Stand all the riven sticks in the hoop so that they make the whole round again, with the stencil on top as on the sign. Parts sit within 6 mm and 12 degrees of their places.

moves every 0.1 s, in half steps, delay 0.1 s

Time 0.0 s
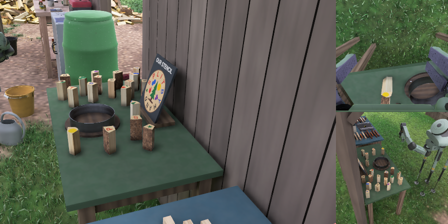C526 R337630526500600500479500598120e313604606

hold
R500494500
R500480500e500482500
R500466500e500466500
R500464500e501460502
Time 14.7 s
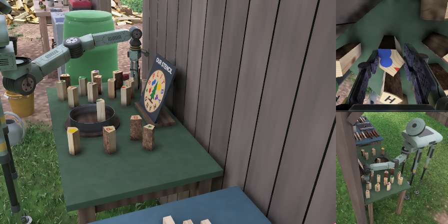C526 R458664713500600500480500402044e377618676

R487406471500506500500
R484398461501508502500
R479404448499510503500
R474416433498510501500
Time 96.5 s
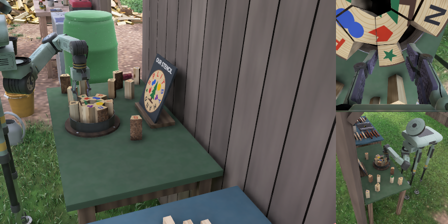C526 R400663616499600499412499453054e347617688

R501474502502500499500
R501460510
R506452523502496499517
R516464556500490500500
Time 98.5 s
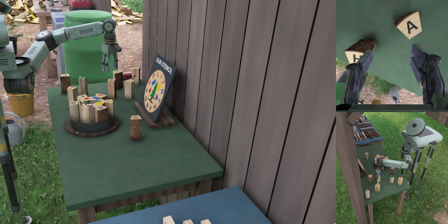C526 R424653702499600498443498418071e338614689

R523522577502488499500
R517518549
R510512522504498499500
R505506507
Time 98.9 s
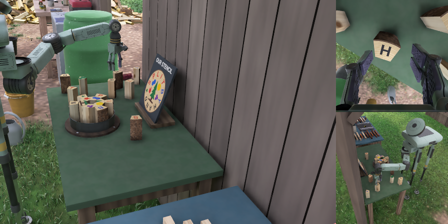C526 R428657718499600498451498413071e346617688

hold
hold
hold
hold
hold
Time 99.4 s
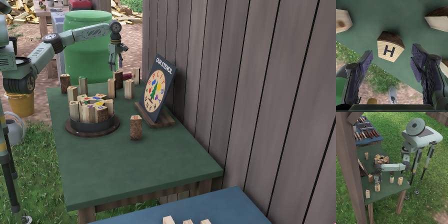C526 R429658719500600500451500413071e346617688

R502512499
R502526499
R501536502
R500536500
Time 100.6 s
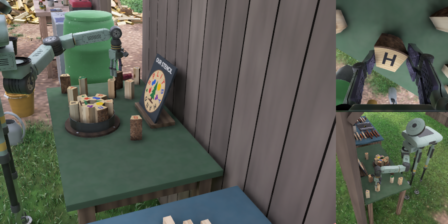C526 R429666719500600500451500413056e345621690

R500488500
R499474498
R499450490500506500500
R496432478500510500500
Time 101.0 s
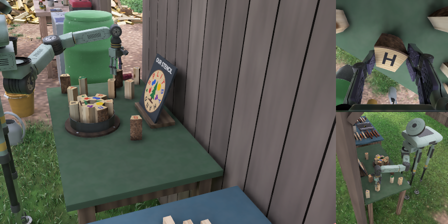C526 R429663719500600500451500413056e345620689

R496414465500516500500
R493406456500520500500
R493406443498522501500
R490418436498520501500
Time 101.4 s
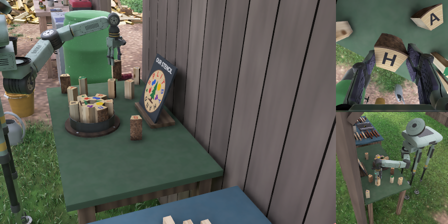C526 R428644711500600500440500420056e345612687

R489436421500520500500
R486452407500522500500
R485474397498522501500
R483492393498522501500
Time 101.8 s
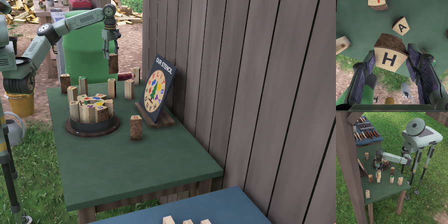C526 R425631693500600500428501431056e342604684

R483500393498522501500
R483500392498522501500
R483500392498520501500
R485502393498520501500
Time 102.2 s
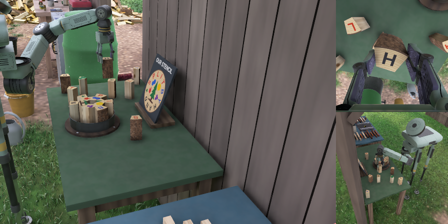C526 R421631670500600501418501443056e338603684

R485502393498522501500
R484500389498522501500
R484500389498522501500
R485500391498522501500
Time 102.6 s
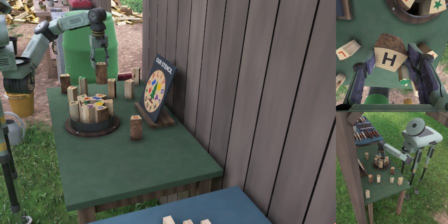C526 R418631646500600501410501457056e340601682

R485500393498520501500
R483500393498520501500
R485500391498522501500e554494485
R485500391498522501500e569504484
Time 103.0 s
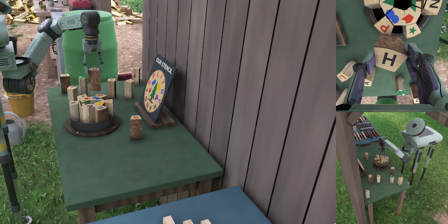C526 R413631620500600501403500474056e350597678

R485500393498522501500e570500477
R485500391498522501500e585506470
R485500393498520501500e582500462
R486502395498520501500e582500456
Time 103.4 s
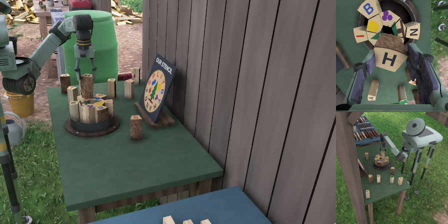C526 R410631600500600500401500488056e363597674

R485506405500518500500e581506454
R486510420497516499500e566506458
R492508448497510499500e539504473
R497504473e524508485
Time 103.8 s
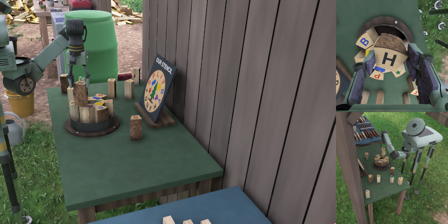C526 R407633581500600500400500501056e379597664

Re513508495
hold
R500500500
hold
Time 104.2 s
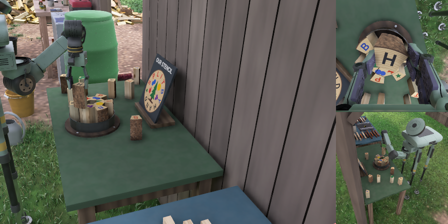C526 R407633579500600500400500502056e382598662

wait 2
R499508498501500502500
R499520498
R500536500
R501546502
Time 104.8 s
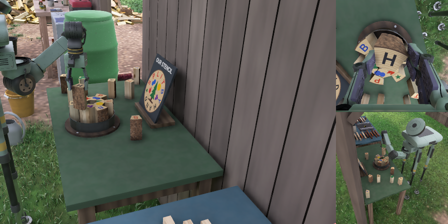C526 R407635578499600500400499502056e383599662

R501560504
R502574506
R501580504
R500578500
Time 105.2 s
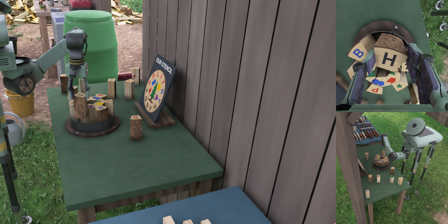C526 R407648579499600500400499501056e384604665

R500560500
R500542500
R500522500
R500512500502500499510
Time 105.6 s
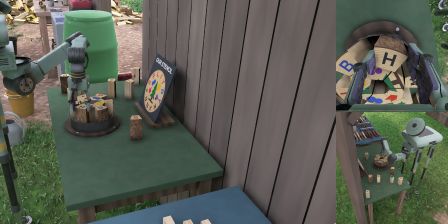C526 R408662579499600500400499501056e386609666

R500504500502500499509
R500500500500500500500
hold
hold
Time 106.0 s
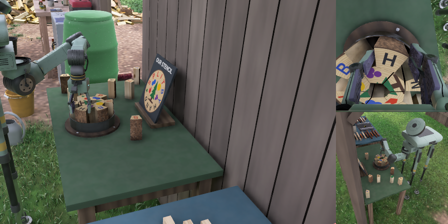C526 R408663579499600501400499502065e386609666

hold
R500488500
R501474502
R497458510
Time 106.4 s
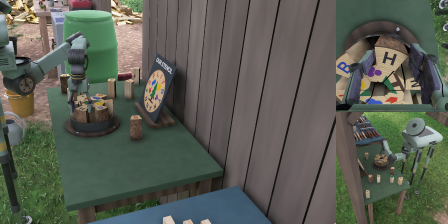C526 R408662579499600500400499501065e386609666

R494452525500500500494
R487462558
R480482592500498500500
R476494611
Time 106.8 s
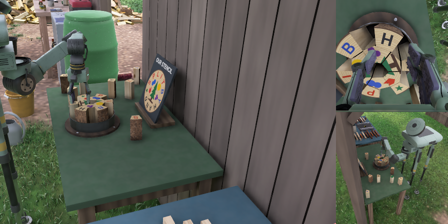C526 R406653588500600500400500501059e380608670

R474498613500498500500e392534566
R476500611e375514555
R476502611e365498539
R474502611e361496528
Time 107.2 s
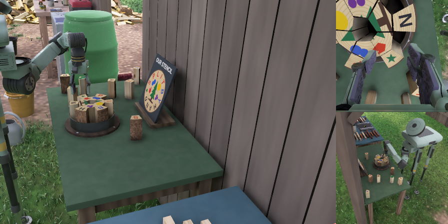C526 R400653612500600499400500500059e357615685

R474500611503498501500e369498515
R476500611e375492502
R476500612501498502500e380488492
R476500611e398496488
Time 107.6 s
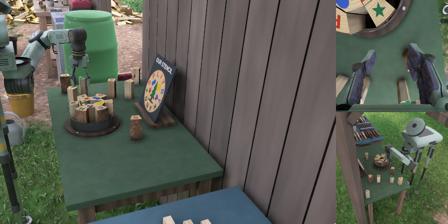C526 R395653636500600499400500499059e328615689

R474500613502498499500e407496482
R476500611502498499500e421498481
R478502610e439504484
R476506612503498501500e444494480
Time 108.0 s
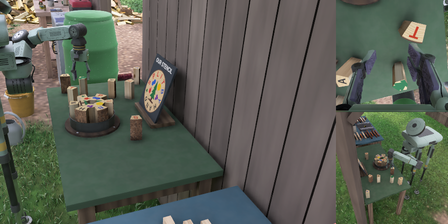C526 R389653660500600499400500498059e307614686

R477510608e453496483
R480516598502498499500e469512492
R483522583e480522498
R489520553e489508498
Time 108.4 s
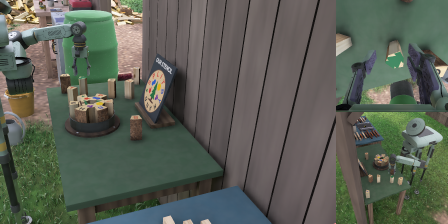C526 R385656683500600499400500497059e298616683

R496512525e494492496
R501506508
hold
hold
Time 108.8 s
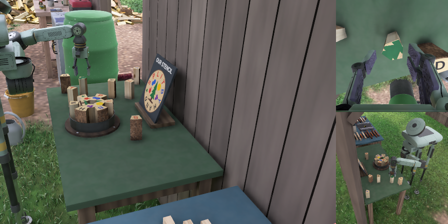C526 R383658688500600500400500497059e295616682

hold
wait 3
R502500499
hold
hold
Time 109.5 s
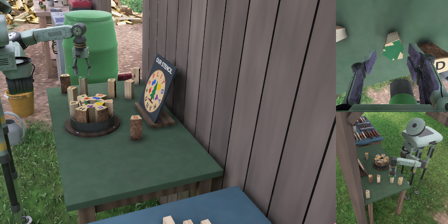C526 R384658688500600500400500497059e296616682

hold
R498514501
R498528501
R498526501
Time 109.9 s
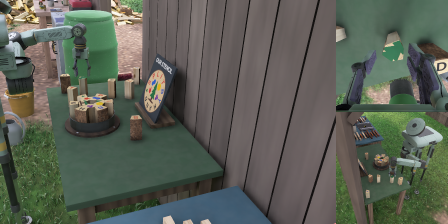C526 R384660688500600500400500497059e296617682

R500514500500500500479
R500508500
hold
hold
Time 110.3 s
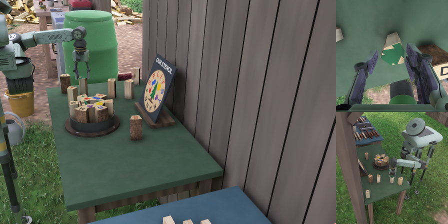C526 R384663688500600500400500497049e295619683

hold
R499488498
R501472496500496500500
R506454481500478500500
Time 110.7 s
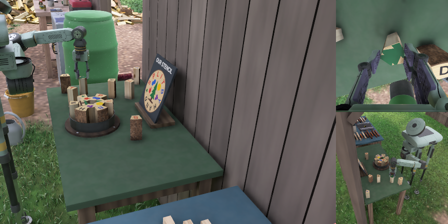C526 R383661688500600500400500496044e295618683

R513444464500458500500
R519434446500440500500e522440484
R524434436500428500500e531456493
R525436432500424500500e541482507
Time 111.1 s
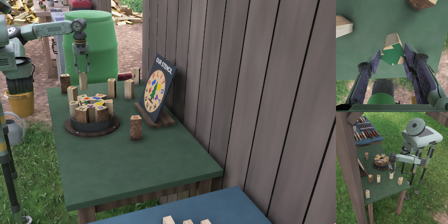C526 R387649679500600500407500463044e298609680

R527436427498420501500e549486512
R528442424498420501500e559492515
R529448420500420500500e561486510
R530460417500422500500e562486508
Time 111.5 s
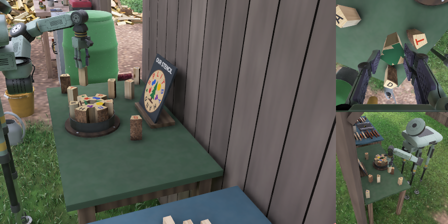C526 R392636663500600500443500418044e308605682

R531466413498420501500e565480502
R532474410497420499500e565476498
R534482409499420498500e565472492
R532488406500420500500e562462482
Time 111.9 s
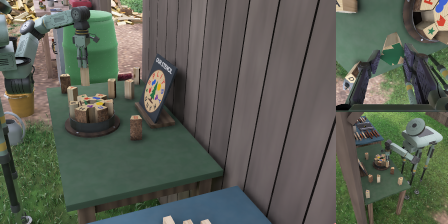C526 R399629644500600500499500400044e322600682

R533494408498422501500e568470482
R533498408497420499500e583488489
R533500408499420498500e594500490
R534502405500420500500e600500483
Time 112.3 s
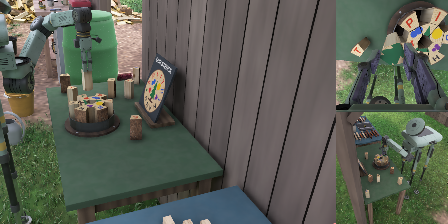C526 R406628624500600500555500416044e337594679

R534502409500424500500e598502478
R530506417499430498500e591508476
R526510429497440499500e581514477
R517508452497462499500e558516484
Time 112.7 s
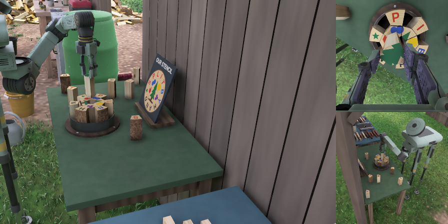C526 R413629605500600500590500456044e358594674

R509504478500486500500e531512493
R504502492e516510498
hold
hold
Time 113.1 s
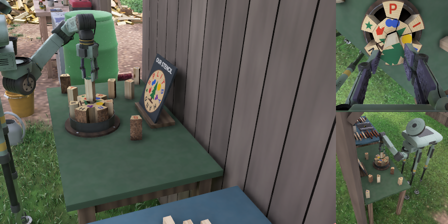C526 R415630600500600500594500467044e367597671

hold
R500506500
R500512500498498501500
R500516500
R501518502
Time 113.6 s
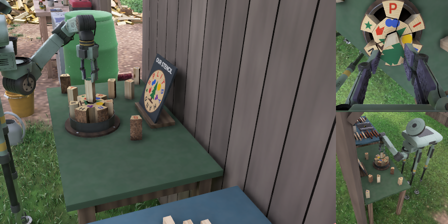C526 R415631600500600500595500467044e367597672

R500526500
R500536500
R500552500
R500566500
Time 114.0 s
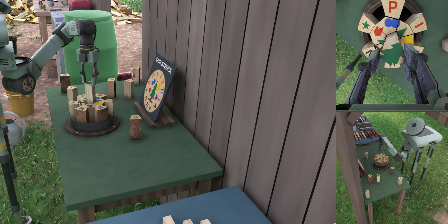C526 R415637600500600499595500468044e367600673

R500576500e506534517
R500574500
R500558500
R498540501
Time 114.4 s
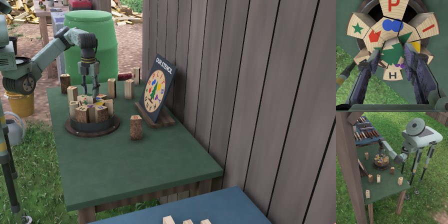C526 R415653600500600499595500468044e369606676

R498522501
R500510500500500500510
R503504501500500500509
R500500500
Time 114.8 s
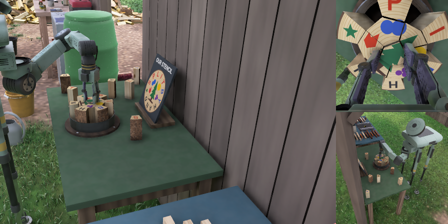C526 R415659600500600499595500468045e369608677

hold
hold
hold
R501488502
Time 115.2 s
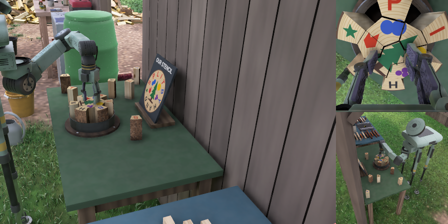C526 R415659600500600499595500468053e369608677

R496478508502500499516
R484474527502498499500
R469474549500496500500e445510530
R454484574500494500500e422526543
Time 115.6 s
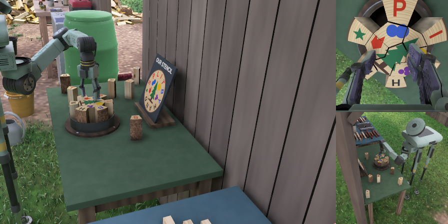C526 R412654604500600500595500469064e366607678

R447494589500492500500e403536545
R446500592500492500500e395540539
R442502593501492502500e380524528
R442500593501492502500e369506513
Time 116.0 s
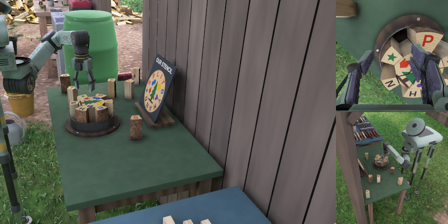C526 R401653623501600499597499474069e346614687

R444500592501492502500e361492496
R442500595501492502500e360486482
R442500593503492501500e372494475
R444500592503492501500e387500470
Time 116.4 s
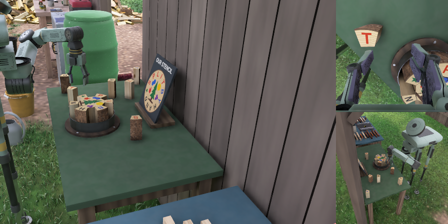C526 R389653643501600499598499480069e316614687

R444500594501492502500e396502465
R446500592500492500500e407498459
R444500592502492499500e417500457
R442500595503492501500e426492454
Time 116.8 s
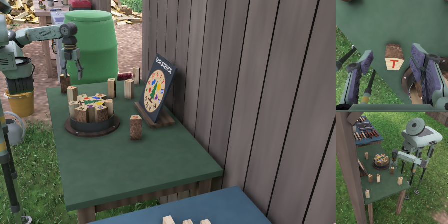C526 R376653663501600499599499486069e293615680

R444502594503492501500e437488454
R444506594501492502500e450504467
R447510591500494500500e460502470
R453518583502494499500e468492469
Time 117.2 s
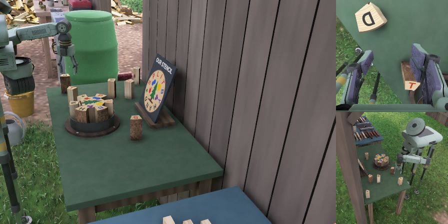C526 R363654686501600499600499492069e276615670

R461520565503494501500e478498480
R475518543
R488512521
hold
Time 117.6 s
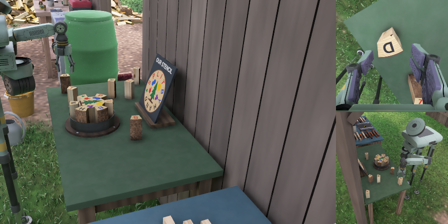C526 R357658695500600499600500494069e273615667

R501500502
hold
hold
R500510500
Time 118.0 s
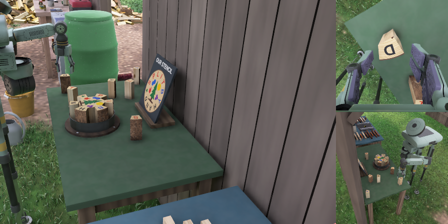C526 R357658696500600500600500494069e273616667

R500518500
R500524500
R500522500
R500514500
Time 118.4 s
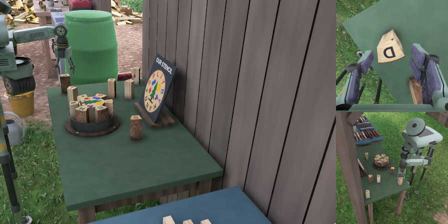C526 R357662696500600500600500494069e273617667

R500506500500500500479
R500502500
R500502500
hold
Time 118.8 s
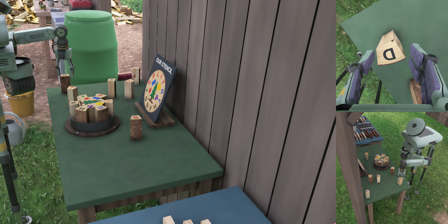C526 R357663696500600500600500494062e272618667

hold
hold
hold
hold
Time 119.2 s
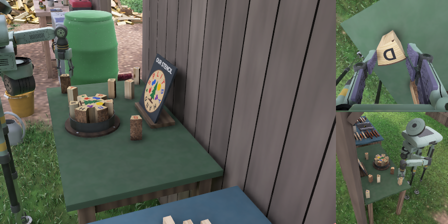C526 R357663696500600500600500494054e272618667

R502490499
R502476495500502500500
R507460483502512499500
R512446468502526499500
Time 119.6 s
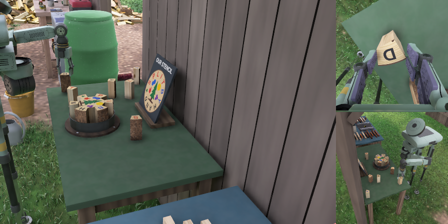C526 R357660695500600500600500493054e273617667

R522434448500544500500
R528430435498556501500
R530434428498560501500
R531436425498562501500
